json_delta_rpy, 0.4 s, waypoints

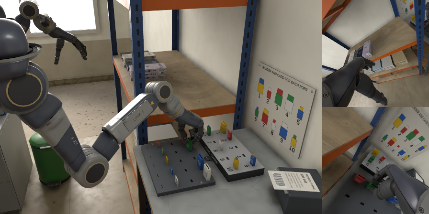R 579 -134 43, 0 0 -100, 96 -28 0, 8, tips 15 34 125, 24 56 126, 7 57 126, -10 41 66, -21 39 59. L 326 355 259, 0 0 -100, -100 0 0, 96, tips 15 12 123, 21 -106 124, 4 -106 125, -13 -107 122, -28 -104 102. Base. Camera 66 -790 583, 46 77 -44, 85 -52 -2

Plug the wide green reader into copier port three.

{"right": {"position": {"x": -0.5, "y": 0.6, "z": 0.7}, "rotation": {"roll": 0.0, "pitch": 0.1, "yaw": 0.0}, "grip": 0.00, "thumb": {"thumb_x": 2.1, "thumb_y": 18.9, "thumb_z": -6.6}, "index": {"index_x": -2.4, "index_y": -9.3, "index_z": -3.5}, "middle": {"middle_x": -0.6, "middle_y": -8.6, "middle_z": -4.6}, "ring": {"ring_x": 0.0, "ring_y": 0.0, "ring_z": -4.8}, "little": {"little_x": 1.1, "little_y": 1.5, "little_z": -3.8}}, "left": {"position": {"x": 0.3, "y": -0.1, "z": -0.1}}, "base": {"forward": 0.0, "left": 0.1, "turn_left": 0.0}}
